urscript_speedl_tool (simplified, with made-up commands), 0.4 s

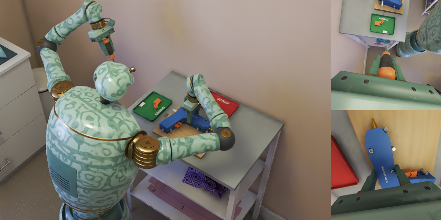R 122 1462 1437, -3 100 2, -60 -1 -80, 49. L -267 1257 1671, 31 91 -28, -67 0 -74, 29. Base. Camera 1514, 0 70 71, 100 0 0

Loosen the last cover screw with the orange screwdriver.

right: speedl(in_tool([0.000, 0.001, -0.010, -0.01, 0.03, 0.00]), a=5)
right: rq_move(164)
left: speedl(in_tool([0.000, 0.000, 0.000, 0.00, 0.00, 0.00]), a=5)
left: rq_move(255)
set_base([0.000, 0.000, 0.000])
